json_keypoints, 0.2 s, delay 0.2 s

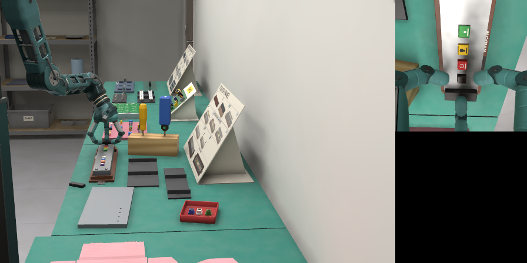R 183 364 45, 0 1 -100, -100 7 0, 39, tips 0 -28 136, 24 14 137, -24 14 135. Base. Camera 1130 -1434 638, -30 92 -26, 95 31 1
{"arm": {"points": [183.4, 362.9, 165.3, 212.7, 361.8, 45.3, 154.0, 365.8, 45.4], "thumb": [0.0, -27.6, 136.2], "index": [24.3, 14.0, 136.7], "middle": [-23.7, 13.7, 135.4]}, "base": [0.0, 0.0, 0.000]}

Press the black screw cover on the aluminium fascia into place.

{"arm": {"points": [183.2, 363.2, 159.1, 212.7, 361.8, 39.1, 153.8, 365.7, 39.1], "thumb": [0.0, -28.2, 136.7], "index": [24.5, 13.8, 136.8], "middle": [-24.6, 13.8, 137.4]}}
